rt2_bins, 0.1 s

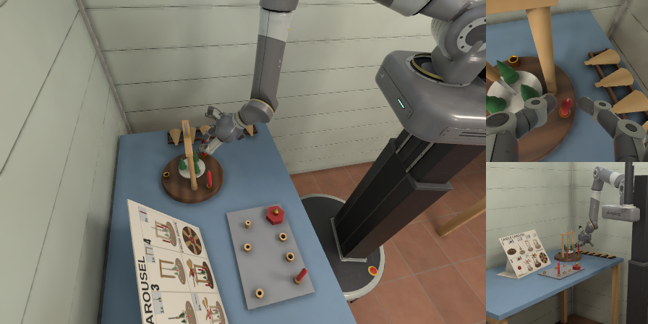R 662 -87 108, 69 -10 -71, -11 -99 3, 28, tips 0 -27 175, 30 124 157, 0 25 178, -30 124 158. Base. Camera 548 573 774, -4 -65 -76, -100 -1 6

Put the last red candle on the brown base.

0 123 129 133 128 128 128 208 128 128 128 128 128 128 128 128 128 128 128 128 128 128 128
